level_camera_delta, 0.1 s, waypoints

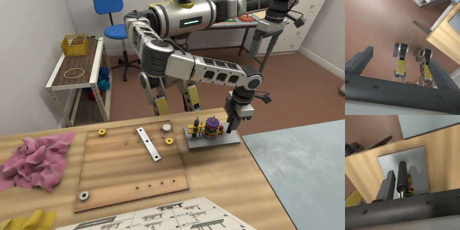R 245 503 463, 0 100 0, 16 0 -99, 30. L 371 316 692, 0 100 0, -84 0 -55, 110. Base. Camera 571, 2 71 71, 100 -2 0

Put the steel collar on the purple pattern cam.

R495430497500500500500 B500500500
